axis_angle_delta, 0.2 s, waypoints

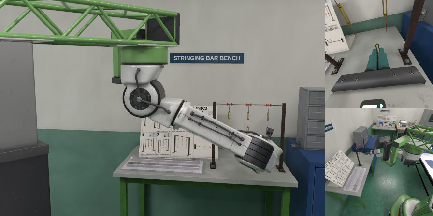R 1036 -15 917, 77 58 -28, 60 -80 0, 7. Base. Camera -325 -743 1337, 69 71 -14, 71 -70 0

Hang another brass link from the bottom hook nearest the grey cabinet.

position: 3.6 -0.6 -0.4; rotation: 0.60 -0.80 0.00 1.0; gripper: 0.0
base: 0.0 0.0 0.0
